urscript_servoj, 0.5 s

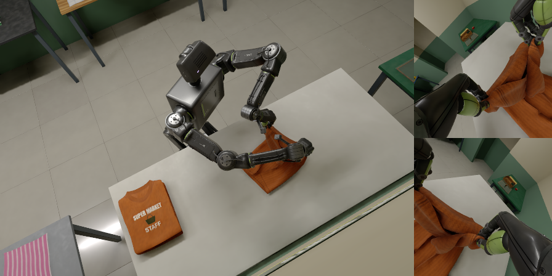R joints 85 9 -63 49 92 -78 -41, 607 4 259, 0 -1 -100, 21 98 -1, 0, tips 16 39 124, 21 52 126, 4 55 125, -12 48 122, -28 49 109. L joints 121 10 -111 110 95 -99 148, 411 61 258, 0 1 -100, -56 -83 0, 0, tips 15 -39 125, 21 -54 127, 4 -54 125, -13 -48 122, -28 -49 110. Torso joints 443. Base. Camera 621 -599 1479, -33 32 -89, 84 54 -12
servoj([1.4860, 0.1502, -1.0975, 0.8528, 1.6026, -1.3689, -0.7118]) # right
rq_move(255) # right
set_thumb([0.016, 0.039, 0.124]) # right
set_index([0.021, 0.052, 0.126]) # right
set_middle([0.004, 0.055, 0.125]) # right
set_ring([-0.012, 0.048, 0.122]) # right
set_little([-0.028, 0.049, 0.109]) # right
servoj([2.1090, 0.1741, -1.9336, 1.9194, 1.6609, -1.7307, 2.5822]) # left
rq_move(255) # left
set_thumb([0.015, -0.039, 0.125]) # left
set_index([0.021, -0.054, 0.127]) # left
set_middle([0.004, -0.054, 0.125]) # left
set_ring([-0.013, -0.048, 0.122]) # left
set_little([-0.028, -0.049, 0.110]) # left
set_torso([0.443])
set_base([0.000, 0.000, 0.0000])

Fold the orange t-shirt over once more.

servoj([1.3953, 0.2711, -1.0891, 1.0117, 1.5914, -1.3454, -0.7003]) # right
set_thumb([0.019, 0.070, 0.109]) # right
set_index([0.019, 0.033, 0.117]) # right
set_middle([0.005, 0.048, 0.121]) # right
set_ring([-0.013, 0.048, 0.122]) # right
set_little([-0.027, 0.049, 0.109]) # right
servoj([2.0392, 0.0693, -1.9419, 1.8839, 1.6388, -1.7061, 2.6644]) # left
set_thumb([0.019, -0.071, 0.109]) # left
set_index([0.019, -0.033, 0.117]) # left
set_middle([0.005, -0.046, 0.121]) # left
set_ring([-0.013, -0.048, 0.121]) # left
set_base([0.000, 0.000, -0.0001])
